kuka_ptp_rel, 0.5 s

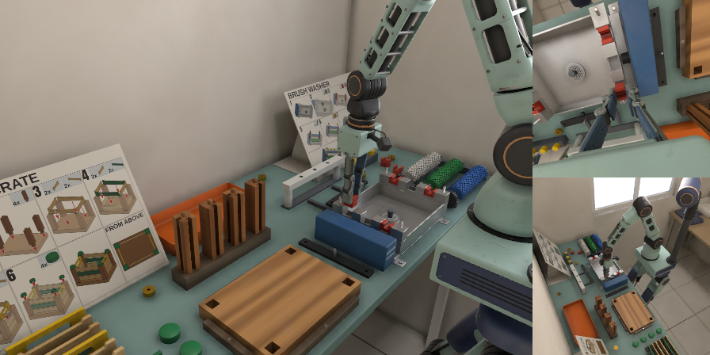R joints -9 22 -18 130 14 28 -20, 396 -46 116, 4 0 -100, 1 100 0, 20. Torso joints 386. Base. Camera -110 820 654, 61 -66 -45, -73 -68 0

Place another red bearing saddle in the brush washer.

PTP_REL {A1 2.87, A2 3.22, A3 2.53, A4 0.15, A5 2.45, A6 -3.04, A7 -3.26}
GRIP(0.3)
